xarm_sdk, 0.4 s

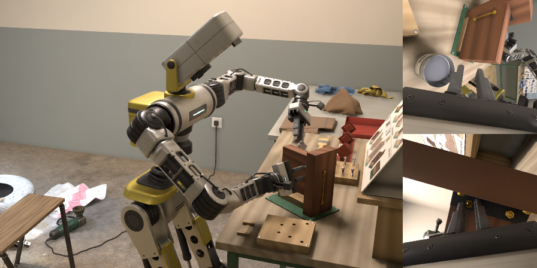R 452 178 965, 64 76 13, 42 -20 -88, 18. L 336 406 1007, 21 -74 -64, -29 -67 68, 24. Base. Camera 880 -1400 1667, -45 83 -33, 88 47 0
right.set_servo_cartesian([451.5, 178.4, 964.8, -81.8, -26.7, -43.7])
right.set_gripper_position(139)
left.set_servo_cartesian([336.4, 405.5, 1006.5, 133.0, -20.6, -2.4])
left.set_gripper_position(185)
base.move(0.0, 0.0, 0.0)

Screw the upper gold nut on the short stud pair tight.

right.set_servo_cartesian([453.4, 176.9, 965.7, -80.4, -30.1, -44.5])
right.set_gripper_position(70)
left.set_servo_cartesian([336.4, 405.4, 1006.7, 133.0, -20.6, -2.4])
